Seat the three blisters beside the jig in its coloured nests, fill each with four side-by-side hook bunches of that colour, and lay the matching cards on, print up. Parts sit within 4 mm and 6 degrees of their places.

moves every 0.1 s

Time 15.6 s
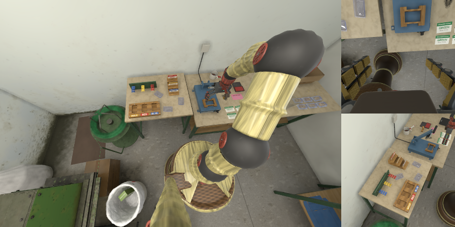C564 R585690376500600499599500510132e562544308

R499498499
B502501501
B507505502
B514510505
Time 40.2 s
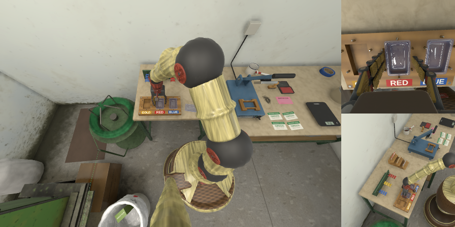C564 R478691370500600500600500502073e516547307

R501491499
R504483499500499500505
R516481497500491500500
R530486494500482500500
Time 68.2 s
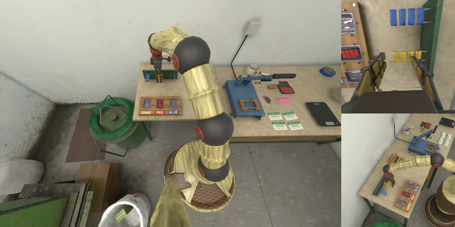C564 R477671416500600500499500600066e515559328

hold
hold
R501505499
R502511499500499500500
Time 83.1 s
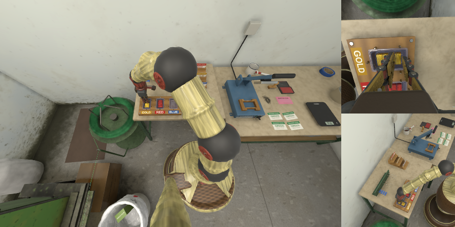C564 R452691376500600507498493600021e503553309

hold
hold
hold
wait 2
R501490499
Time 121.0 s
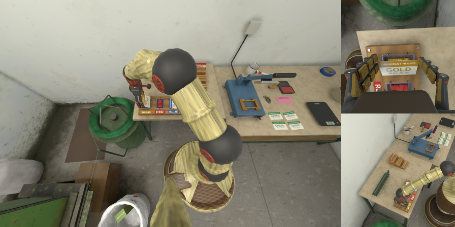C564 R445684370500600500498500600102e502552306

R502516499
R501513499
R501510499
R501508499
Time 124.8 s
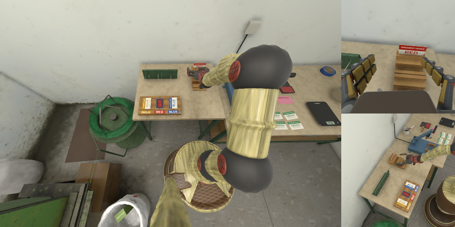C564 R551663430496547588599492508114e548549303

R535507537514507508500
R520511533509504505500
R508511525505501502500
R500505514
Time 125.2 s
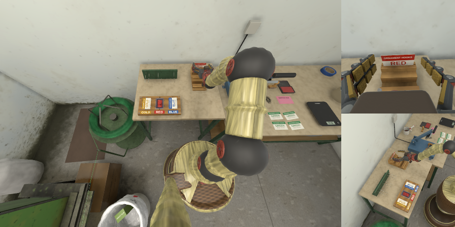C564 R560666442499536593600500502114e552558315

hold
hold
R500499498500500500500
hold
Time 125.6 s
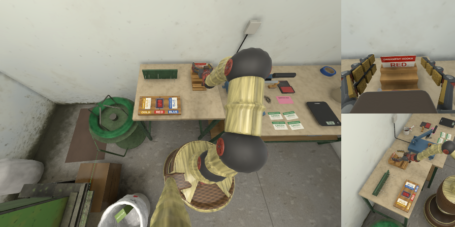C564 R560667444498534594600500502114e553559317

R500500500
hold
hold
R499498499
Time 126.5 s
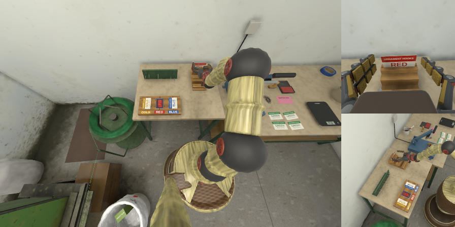C564 R560668444498534594600500502114e553560317

R501501509
R501504517
R501505519
R500503513
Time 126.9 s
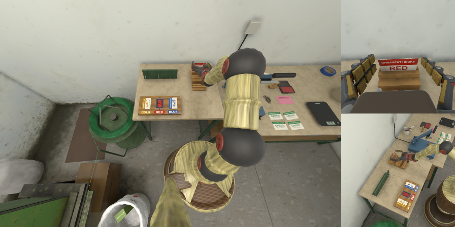C564 R560670450498534594600500502114e553562321

R500499505
R500498500
hold
R500498499500500500486
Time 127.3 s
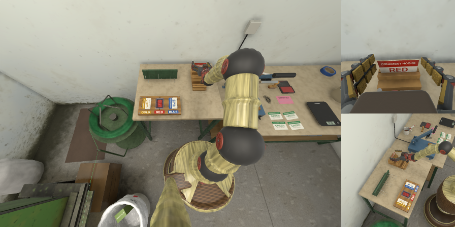C564 R560670451498534594600500502114e553563322

hold
hold
hold
hold
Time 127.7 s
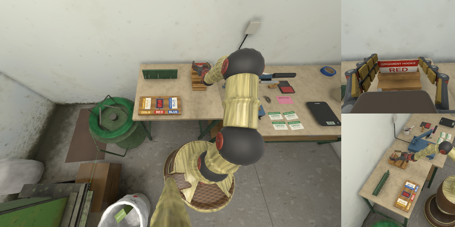C564 R560670451498534594600500502102e553563322

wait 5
R501498498
hold
hold
hold
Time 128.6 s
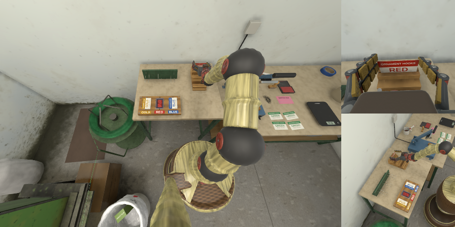C564 R560670451498534594600500502102e553563322

R500490498
R499481497
R495470493498499498500
R488469486495498496500
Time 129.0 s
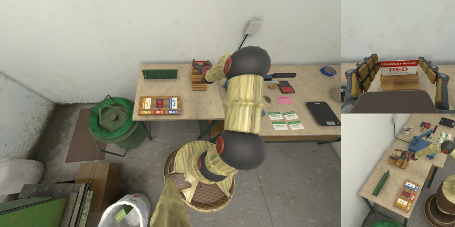C564 R560664450498535594600499502102e552559318

R475477476490495492500
R463493466486493489500
R456505462484491487500
R455509462483490487500
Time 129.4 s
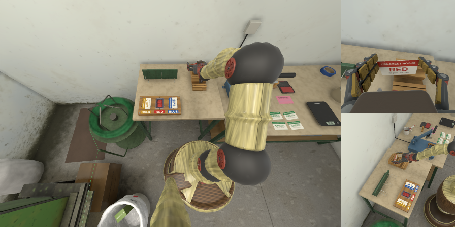C564 R545660437496553585598484514102e547549306

R456511462483488486500
R457510461484486486500
R456511460484484487500
R456510460484483488500
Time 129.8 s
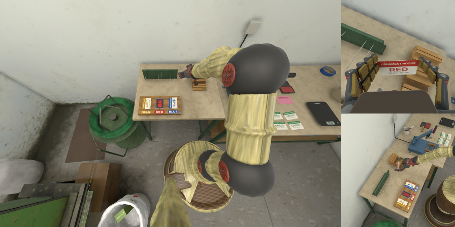C564 R530664423493569572590473534102e541544297

R455511461484482489500
R454511460484481489500
R453511460484480490500
R454511460484479490500
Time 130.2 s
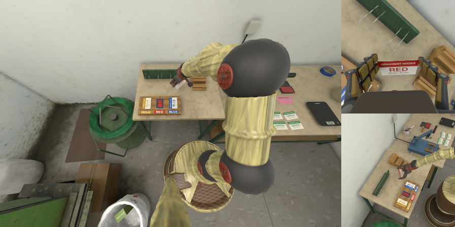C564 R510669406489586551570470565102e537540294

R455510460484478490500
R456510460485477490500
R457510460485477491500
R457510461485477491500
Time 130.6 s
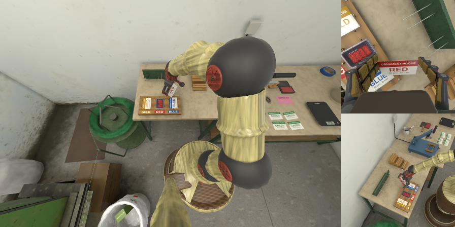C564 R495672392490594532546476586102e531540294

R457510461485476491500
R457510461485476492500
R461512464486477493500
R467514469488480493500
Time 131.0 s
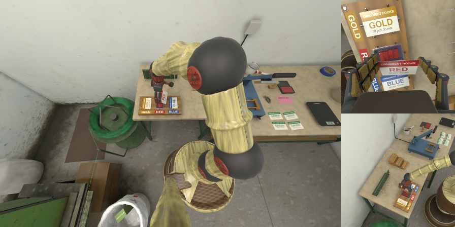C564 R477678375497600507510493599102e522542298

R477515478491486495500
R486515486494491497500
R495509493
hold
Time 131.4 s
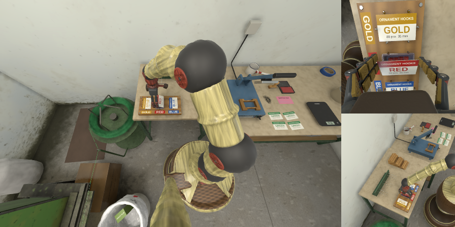C564 R472683370501600500498500600102e516546302

hold
R501498499500500501500
hold
R501503500
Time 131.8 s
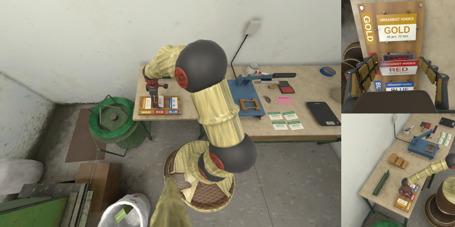C564 R472683370500600500498500600102e516546302

R501510500
R501515499
R501514499
R501510499
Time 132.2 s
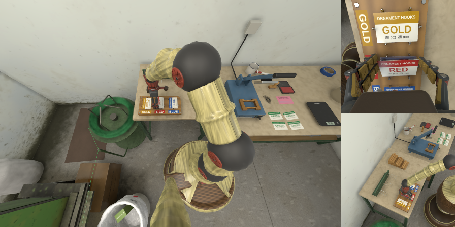C564 R472688370500600500498500600102e514548305

R501508499
R501506499
R501504499
R501502499500500500507
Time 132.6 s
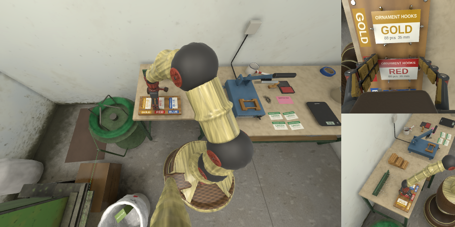C564 R472691370500600500498500600102e513549306

hold
hold
hold
hold
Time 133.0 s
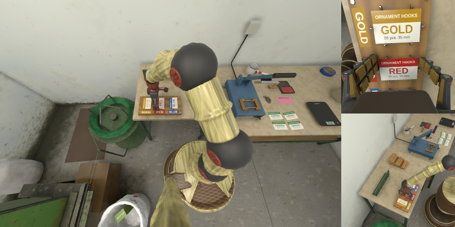C564 R472692370500600500498500600109e513550306

hold
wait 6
R502491500
R502482499500500500511
R501473499
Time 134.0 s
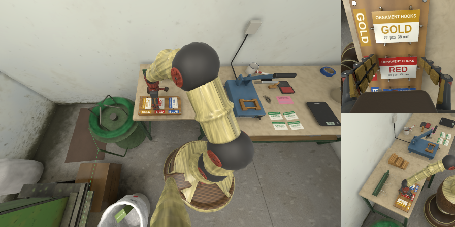C564 R472689370500600500498500600109e514548305

R500469499
R499465500
R498464499
R498466499
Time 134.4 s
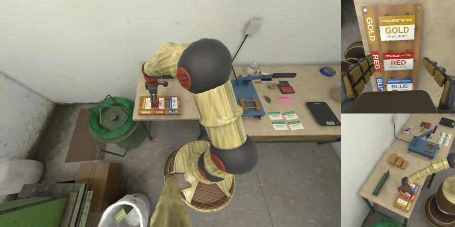C564 R472678370500600500498500600119e517543300

R499472499
R500484500
R500492500
R501498499
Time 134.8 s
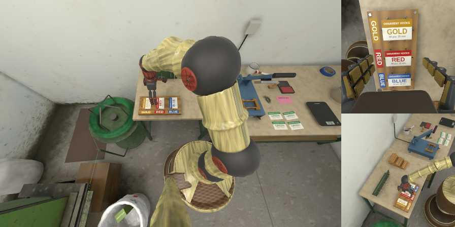C564 R470669370500600500498500600120e518541297

hold
hold
hold
hold
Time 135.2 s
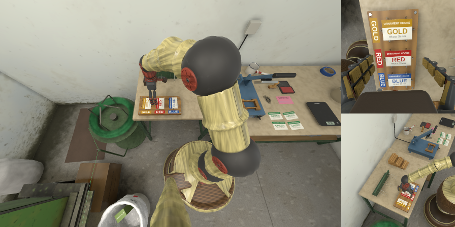C564 R471669370500600500498500600120e519541297

hold
hold
hold
hold
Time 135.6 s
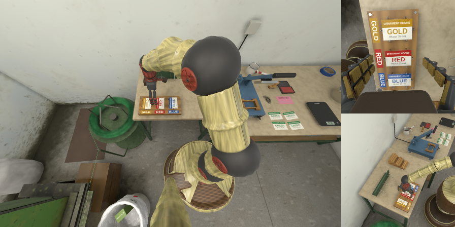C564 R471669370500600500498500600120e519541297

done
